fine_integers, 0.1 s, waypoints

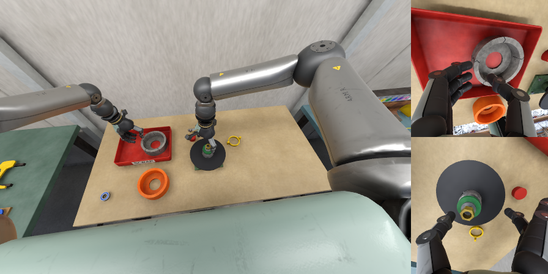R 483 -55 157, 1 0 -100, 86 51 0, 94, tips 0 -56 145, 23 103 129, 0 55 147, -23 102 129. L 596 309 108, 0 -21 -98, 0 -98 21, 27, tips 0 23 145, 23 -21 147, 0 -21 147, -23 -21 146. Base. Head -7 56. Camera 127 -8 742, 55 -7 -83, -13 -99 0
48263,-5494,15730,15507,27257,28,9403,0,-5635,14537,2303,10278,12907,0,5539,14671,-2303,10232,12941,59567,30885,10815,29265,-32,-43,2689,0,2319,14452,2303,-2145,14654,0,-2141,14658,-2303,-2107,14630,0,0,0,-1304,9791

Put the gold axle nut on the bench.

46253,-6597,15799,13014,28517,14,6805,0,-4451,14535,2303,10249,12974,0,4027,14667,-2303,10224,12949,59526,30939,10814,29316,-101,-27,2700,0,2359,14460,2303,-2077,14653,0,-2152,14652,-2303,-2119,14625,-5,-11,-1,-1317,9774
